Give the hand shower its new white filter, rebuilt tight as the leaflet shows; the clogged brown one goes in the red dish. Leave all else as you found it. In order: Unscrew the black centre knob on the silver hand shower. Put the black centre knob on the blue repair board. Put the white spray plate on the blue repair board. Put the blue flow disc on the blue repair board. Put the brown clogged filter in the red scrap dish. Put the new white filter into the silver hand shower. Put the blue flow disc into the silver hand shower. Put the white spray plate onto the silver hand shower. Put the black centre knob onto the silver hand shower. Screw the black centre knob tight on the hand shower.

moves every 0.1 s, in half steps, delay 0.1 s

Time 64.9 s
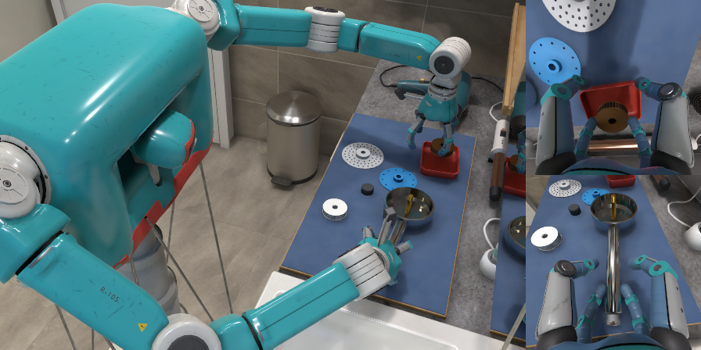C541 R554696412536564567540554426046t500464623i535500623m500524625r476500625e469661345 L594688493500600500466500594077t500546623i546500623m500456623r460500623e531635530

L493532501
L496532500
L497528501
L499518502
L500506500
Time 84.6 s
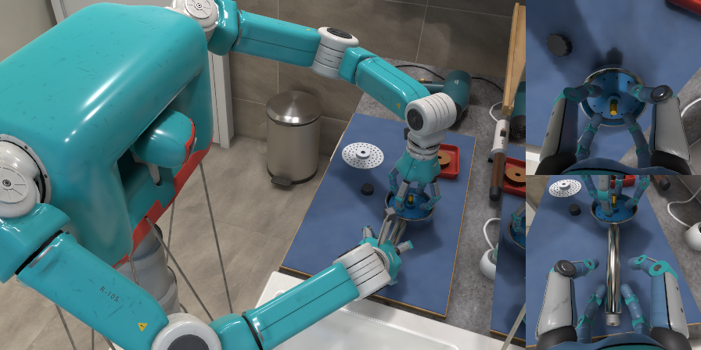C541 R554696412536564567540554426046t500464623i535500623m500524625r476500625e469661345 L573691448500600500570500572053t500534623i530500623m500468623r470500623e536639511

L482450549i501500500r499500500
L472470576
L468492589
L466508597
L468512598
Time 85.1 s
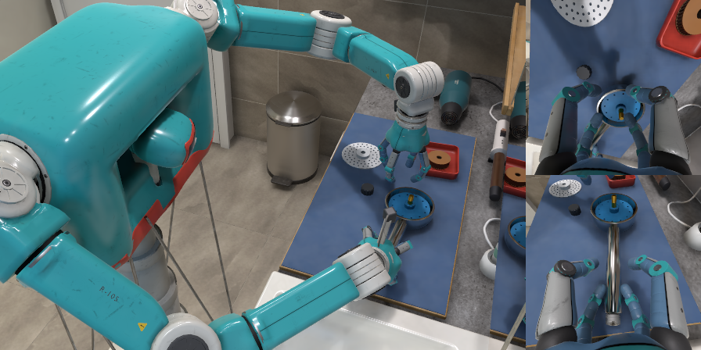C541 R554696412536564567540554426046t500464623i535500623m500524625r476500625e469661345 L568683463500600500570500572050t500532623i531500623m500468623r469500623e533635526

L467514595e454494584
L468516594e450492580
L469516590
L471514582
L477510562
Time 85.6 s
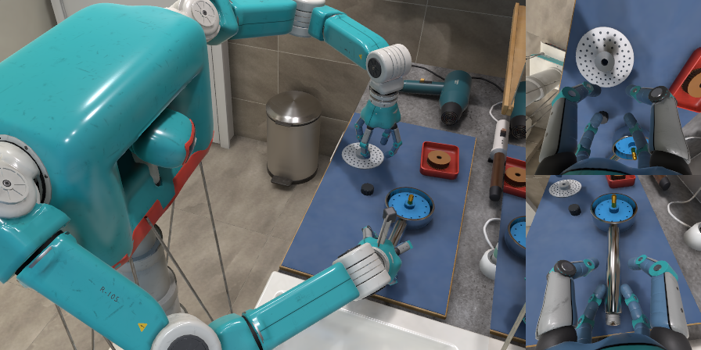C541 R554696412536564567540554426046t500464623i535500623m500524625r476500625e469661345 L560687488500600500570500572050t500532623i531500623m500468623r468500623e520632549

L485506542
L493502521
hold
L498496499501500498500
hold
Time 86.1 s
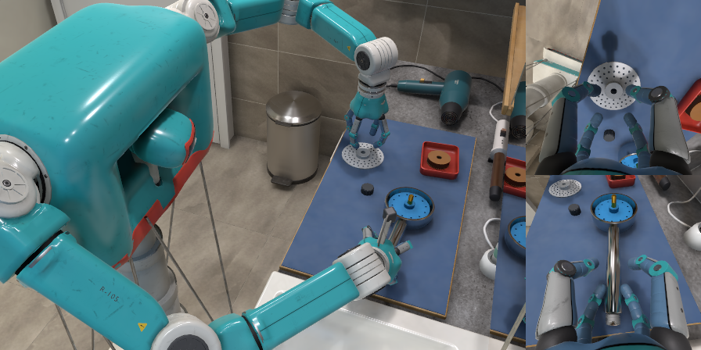C541 R554696412537564567540554426046t500464623i535500623m500524625r476500625e469661345 L557689498500600500570500572050t500532623i531500623m500468623r468500623e514629557

hold
hold
hold
L499512502t500501500i501500500m500499500r499500500
L499528502
L499538502
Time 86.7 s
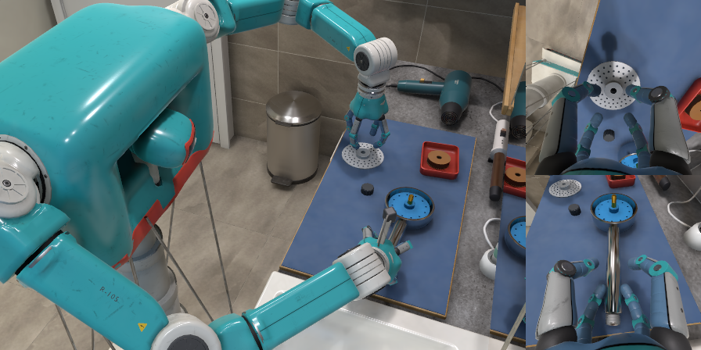C541 R554696412537564567540554426046t500464623i535500623m500524625r476500625e469661345 L557690498500600500570500572050t500532623i532500623m500468623r468500623e514629556

L499540502
L499532502
L497520501
L497508501
hold
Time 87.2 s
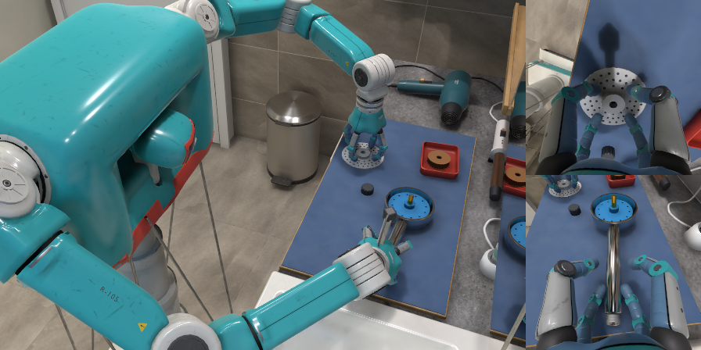C541 R554696412537564567540554426046t500464623i535500623m500524625r476500625e469661345 L557700498500600500570500572052t500532623i532500623m500467623r468500623e513634555

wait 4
Lm500499500
hold
hold
Lt500492500i492500500m500508500r508500500
L500498500t500488500i489500500m500511500r512500500
Lt500488500i488500500m500512500r512500500
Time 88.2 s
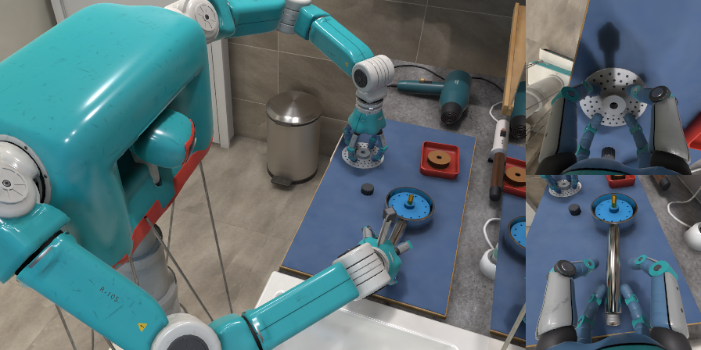C541 R554696412537564567540554426046t500464623i535500623m500524625r476500625e469661345 L557700498500600500570500572050t500531623i531500623m500468623r469500623e513634556

Lt500488500i488500500m500512500r512500500
Lt500498499i498500499m500502499r503500499
Lt500494496i491500495m500508495r509500495
Lt500489493i484500491m500515491r516500490
Lt500487493i482500491m500517491r518500490
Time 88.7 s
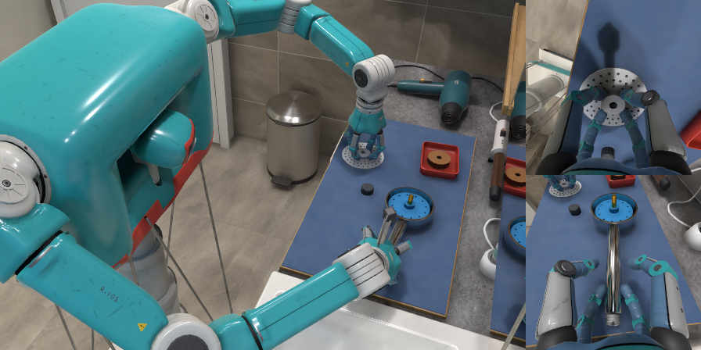C541 R554696412537564567540554426046t500464623i535500623m500524625r476500625e469661345 L557700498500600500570500572031t500522623i522500623m500478623r478500623e513634555

Li483500492m500516493r517500492
Lr516500493
Lt500489495
hold
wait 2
L499492502
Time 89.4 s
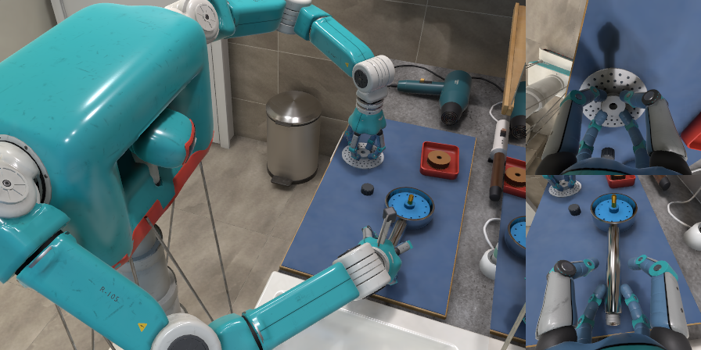C541 R554696412537564567540554426046t500464623i535500623m500524625r476500625e469661345 L557700498500600500570500572029t500521622i521500622m500479622r479500622e513634555

L499482502
L497468501
L498458499
L503450486
L512446463
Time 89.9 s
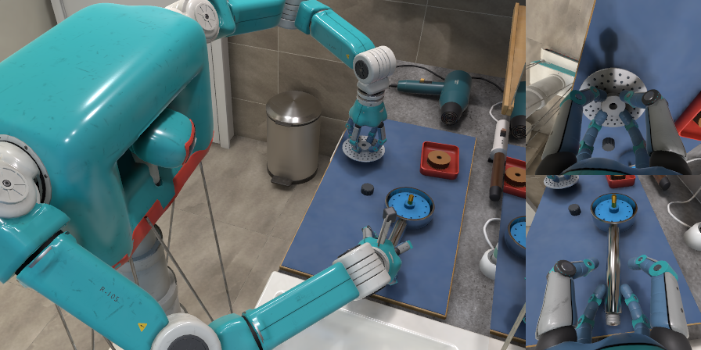C541 R554696412537564567540554426046t500464623i535500623m500524625r476500625e469661345 L557693498500600500570500572029t500521622i521500622m500479622r479500622e513631556

L519456438499500502500
L526470419
L530480407
L530482403
L529484405
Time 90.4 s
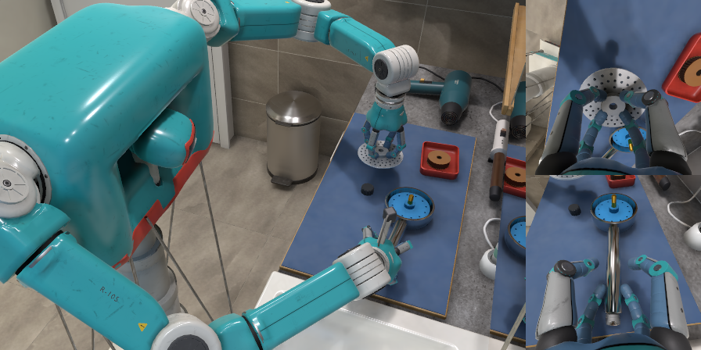C541 R554696412537564567540554426046t500464623i535500623m500524625r476500625e469661345 L564685478500600500570500572029t500521622i521500622m500479622r479500622e524634543

L529488405
L528492406
L527496413
L521498428
L515498449
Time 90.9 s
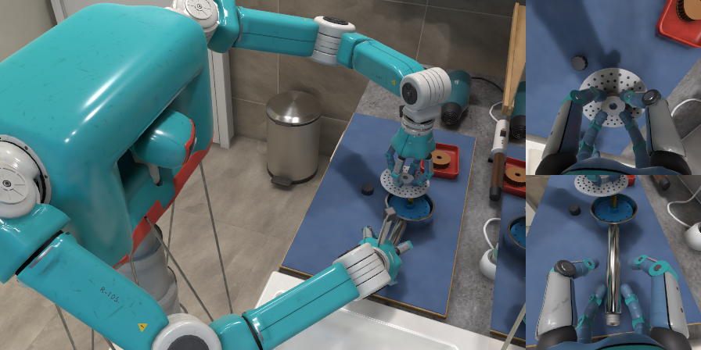C541 R554696412537564567540554426046t500464623i535500623m500524625r476500625e469661345 L572683453500600500570500571029t500521622i521500622m500479622r479500622e535636518

L507498472
L501498489
hold
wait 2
L499496502
hold
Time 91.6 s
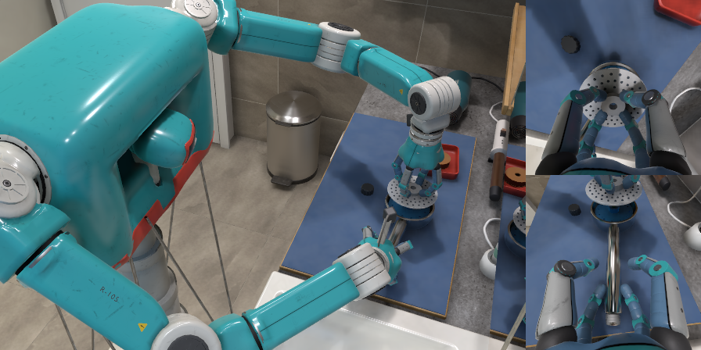C541 R554696412537564567540554426046t500464623i535500623m500524625r476500625e469661345 L573683448500600500570500571029t500521622i521500622m500479622r479500622e537636511

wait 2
L500504500
L500512500
L498516499
L498516499
L497518501
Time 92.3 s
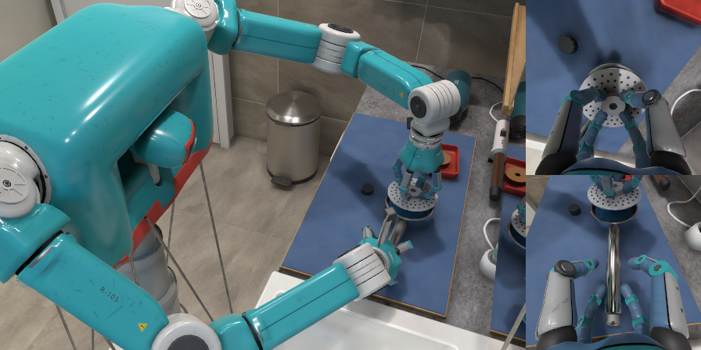C541 R554696412537564567540554426046t500464623i535500623m500524625r476500625e469661345 L574686448500600500570500572029t500521622i521500622m500479622r479500622e536637510

L497522501
L499520502
L499514502
hold
hold
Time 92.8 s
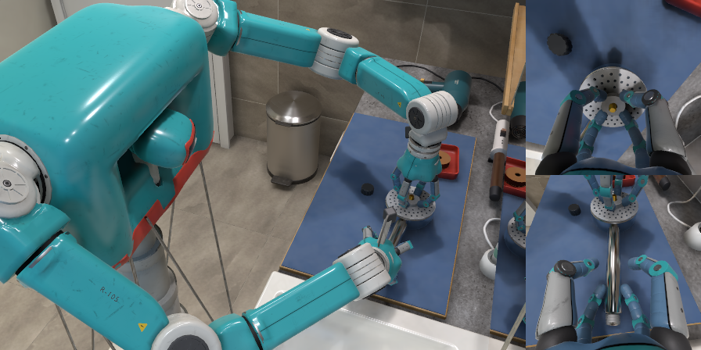C541 R554696412537564567540554426046t500464623i535500623m500524625r476500625e469661345 L574691448500600500570500571029t500521622i521500622m500479622r479500622e536640510

hold
L498498499
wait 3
Lt500494498i491501497m500508497r508501497
Lt500499500i499500500m500501500r501500500
Lt500502500i501500500m500499500r499500500
L499498502t500503500i503500500m500497500r497500500
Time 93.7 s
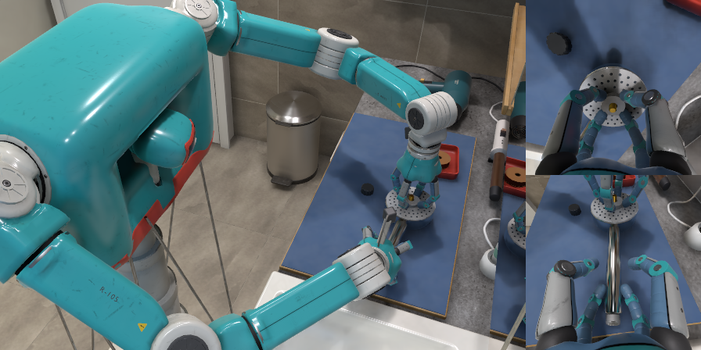C541 R554696412537564567540554426046t500464623i535500623m500524625r476500625e469661345 L574691448500600500570500571030t500521623i522500623m500478622r478500623e536640510

Lt500504500i504500500m500496500r496500500
L499496502t500508500i508500500m500492500r492500500
L497484501t500509500i509500500r492500500
L497468501500502500500t500508501i506500501m500495501r494500501
L492458507500514500500t500503501
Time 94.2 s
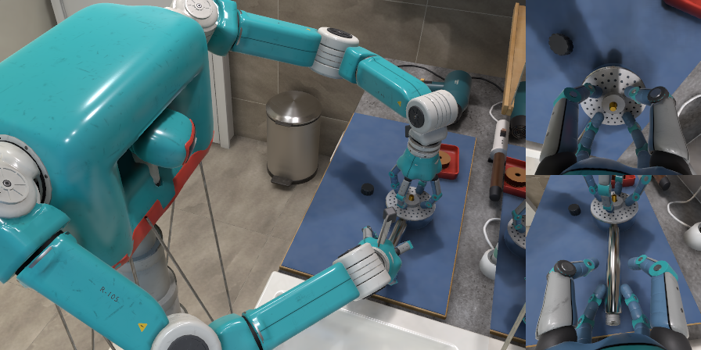C541 R554696412537564567540554426046t500464623i535500623m500524625r476500625e469661345 L574689448500600500570500571047t500531623i530500622m500470622r471500622e536639510

L479458519500526500500
L460470538500538500500t500499500m500499500
L444486552500546500500
L438500560500548500500
L438506558500548500500
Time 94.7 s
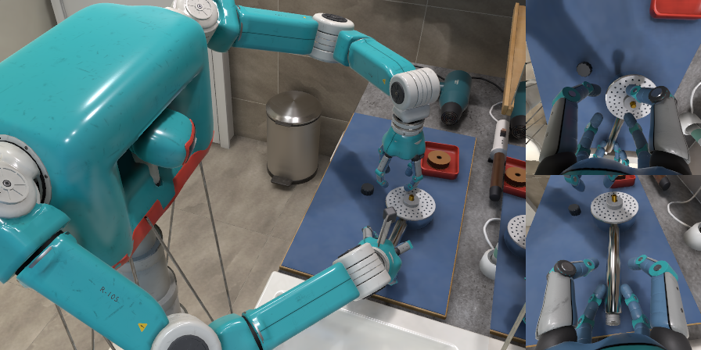C541 R554696412536564567540554426046t500464623i535500623m500524625r476500625e469661345 L565683457500600500589500546050t500532623i532500623m500468623r469500623e535636520

L451516547500542500500
L465526534501534503500
L479532519501522503500
L491530509500514500500
L495518504
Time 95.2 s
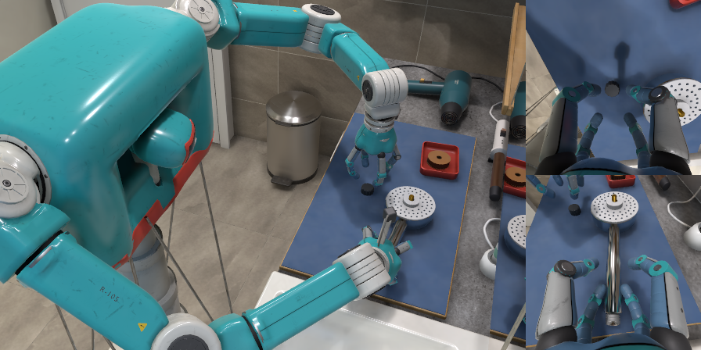C541 R554696412536564567540554426046t500464623i535500623m500524625r476500625e469661345 L555689466500600500599500517050t500532623i532500623m500468623r469500623e529636534

hold
hold
hold
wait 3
L497510501
L499522502
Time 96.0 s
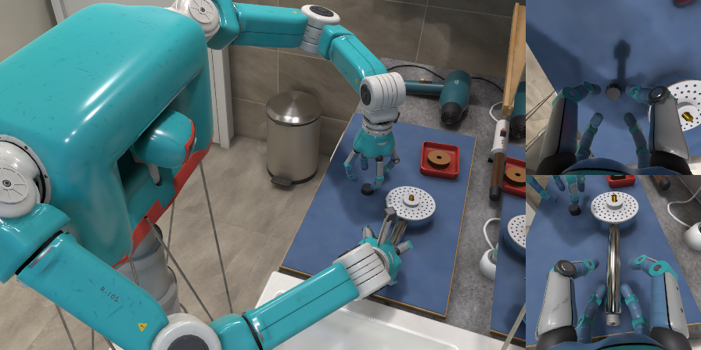C541 R554696412537564567540554426046t500464623i535500623m500524625r476500625e469661345 L555691467500600500599500515050t500532623i532500623m500468623r469500623e528637534

L499532502
L499532502
L497526501
L497518501
hold
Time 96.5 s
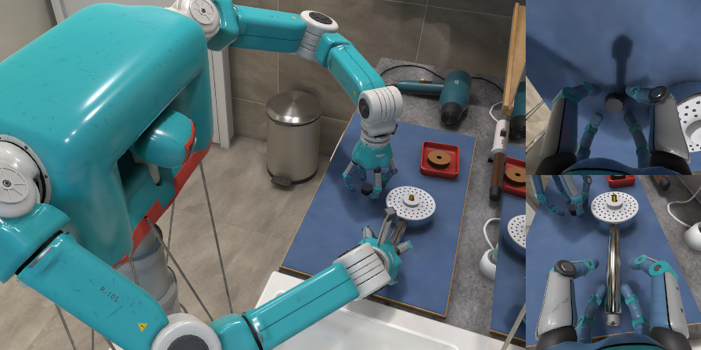C541 R554696412537564567540554426046t500464623i535500623m500524625r476500625e469661345 L555699467500600500599500515050t500532623i532500623m500468623r469500623e527641534

hold
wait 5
L500498500t500491500i491500500m500508500r509500500
L500500500t500488500i488500500m500512500r512500500
Lt500488500i487500500m500512500r513500500
Lt500488500i487500500m500512500r513500500
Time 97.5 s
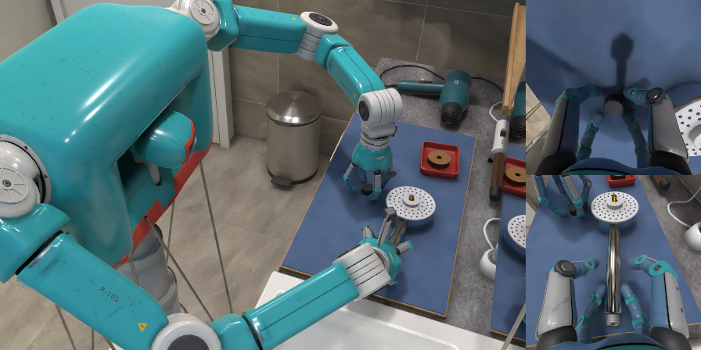C541 R554696412537564567540554426046t500464623i535500623m500524625r476500625e469661345 L555700467500600500599500515039t500525623i526500624m500473623r474500624e527642534

Lt500497499i495500498m500504499r505500498
Lt500491495i486500492m500514493r515500492
Lt500483490i476500484m500525485r525500484
L499494502t500479487i470500480m500530480r530500480
L497484501i471500481
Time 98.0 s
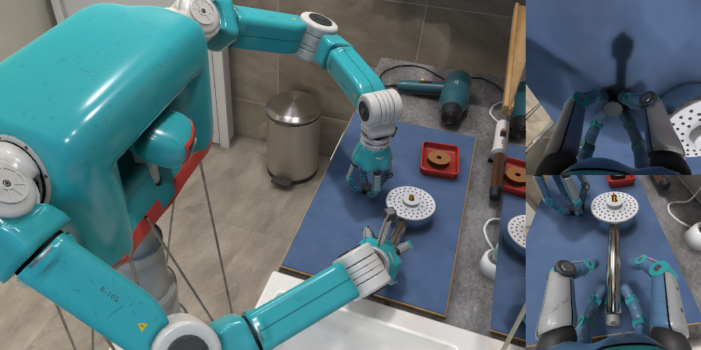C541 R554696412537564567540554426046t500464623i535500623m500524625r476500625e469661345 L555700467500600500599500515022t500517622i517500622m500482622r482500622e527642534

L498472499i472500482m500528482
L498458499
L498450499500498500500
L502448496500486500500
L506452492500474500500
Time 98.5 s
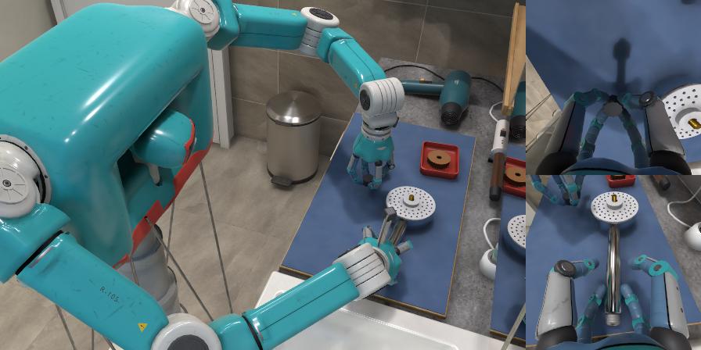C541 R554696412537564567540554426046t500464623i535500623m500524625r476500625e469661345 L555693467500600500599500516021t500516622i517500622m500482622r483500622e528638534

L514462485500462500500
L523472478500452500500
L532482469500442500500
L538490461500436500500
L540496458500434500500
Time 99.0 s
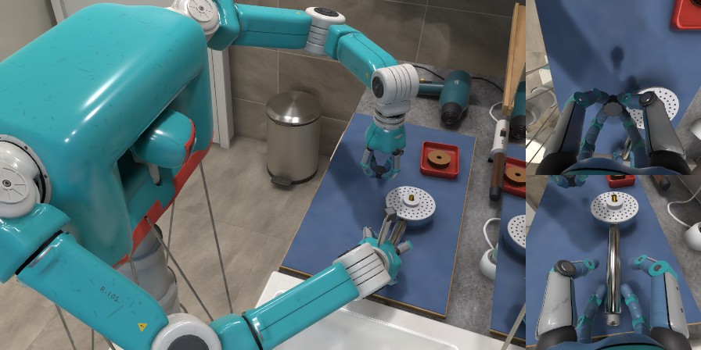C541 R554696412537564567540554426046t500464623i535500623m500524625r476500625e469661345 L560684462500600500586500552021t500516622i517500622m500482622r483500622e531636528

L539498459500436500500
L534498464501442498500
L530498468501450498500
L524498476498460499500
L518500482498468499500
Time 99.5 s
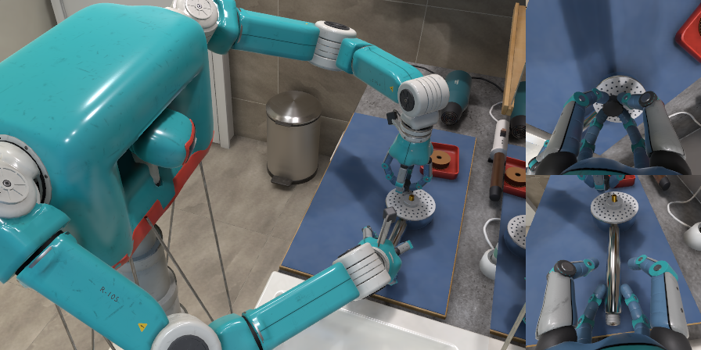C541 R554696412537564567540554426046t500464623i535500623m500524625r476500625e469661345 L570684451500600501545500589021t500516622i517500622m500482622r483500622e535638514

L514498487499476497500
L507496490501484498500
L503496495
hold
hold
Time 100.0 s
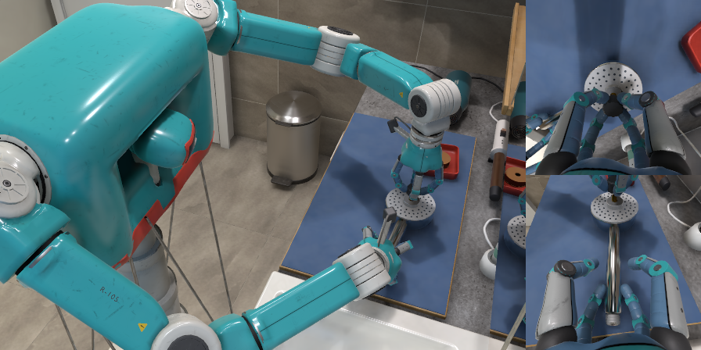C541 R554696412537564567540554426046t500464623i535500623m500524625r476500625e469661345 L574684448500600501527499596021t500516622i517500622m500482622r483500622e536638510

hold
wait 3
L499504502
L499512502
L497512501499500502500
L497508501m500529481r528500482
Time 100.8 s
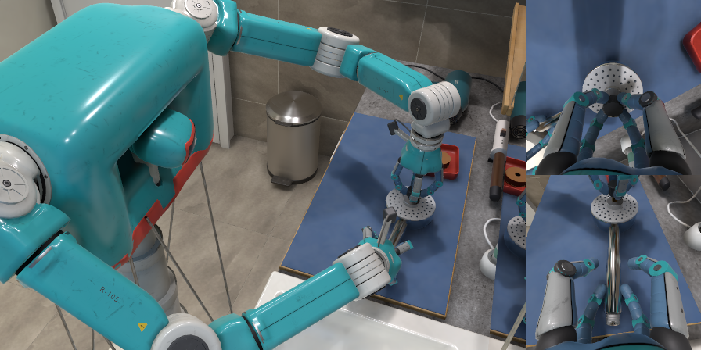C541 R554696412537564567540554426046t500464623i535500623m500524625r476500625e469661345 L574686448500600500527500596021t500516622i517500622m500482622r483500622e536639510

L497506501
L497506501501508498500
L498502499498548499500
L498502499500594500500
L497502501500616500500
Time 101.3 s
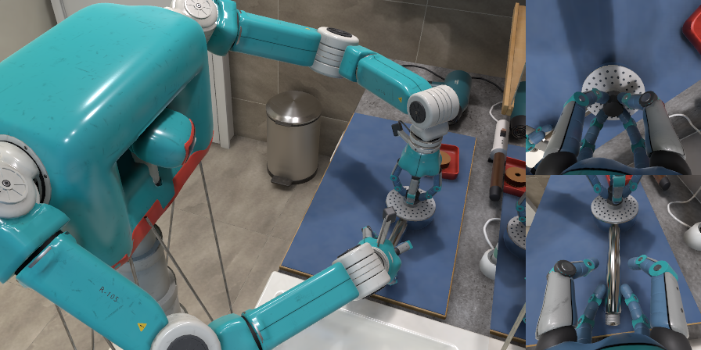C541 R554696412537564567540554426046t500464623i535500623m500524625r476500625e469661345 L574688448500600500549500587021t500517622i517500622m500482622r483500622e536639510

L497502501500620500500
L497502501500622500500
L497502501500622500500
L497502501500622500500
L497502501500620500500
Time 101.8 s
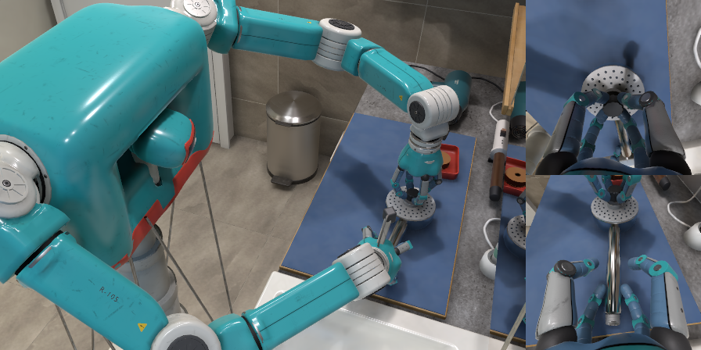C541 R554696412537564567540554426046t500464623i535500623m500524625r476500625e469661345 L574688448500600500600500496021t500517622i517500622m500482622r483500622e537635511

L497502501500620500500
L497502501500622500500
L497502501500622500500
L499502502500622500500
L499502502500622500500
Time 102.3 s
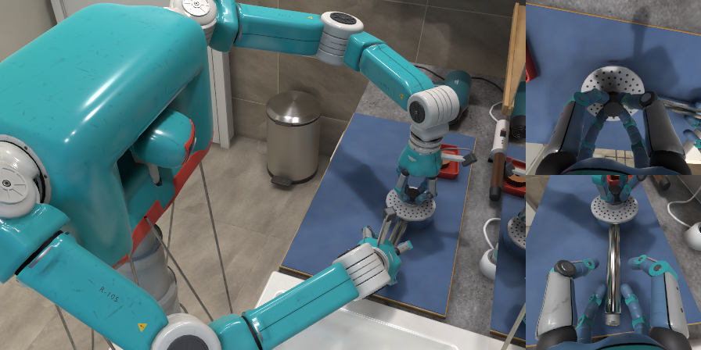C541 R554696412537564567540554426046t500464623i535500623m500524625r476500625e469661345 L574688448500600500541500409021t500517622i517500622m500482622r483500622e538631511

L499502502501620498500e500500500
L499502502501620498500
L497502501500622500500i473500483
L499502502500622500500
L499502502500620500500
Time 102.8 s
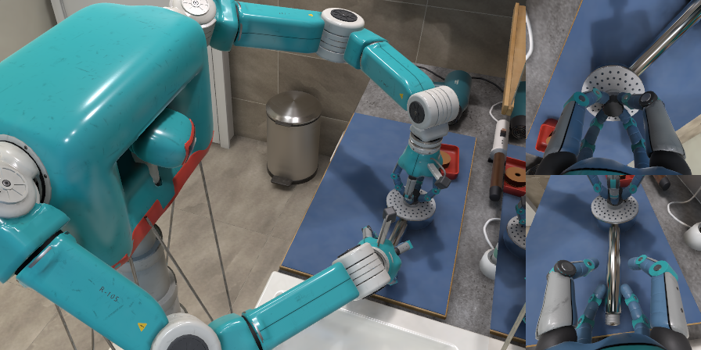C541 R554696412537564567540554426046t500464623i535500623m500524625r476500625e469661345 L574688448500600500436500423021t500517622i517500622m500482622r483500622e538629511

L499502502500620500500
L499502502500622500500
L499502502500622500500
L497502501500622500500
L497502501500620500500
